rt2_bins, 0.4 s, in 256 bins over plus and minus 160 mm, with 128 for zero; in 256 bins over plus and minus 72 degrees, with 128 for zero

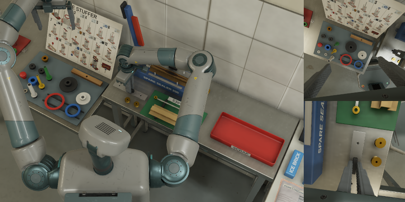R 598 -55 842, 0 0 -100, -87 50 0, 11. L 681 231 1192, 0 0 -100, 0 -100 0, 128. Base. Camera -488 -181 2447, 53 1 -85, 0 -100 -2

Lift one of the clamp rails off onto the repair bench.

0 127 128 127 128 128 128 203 128 128 128 128 128 128 0 128 128 128
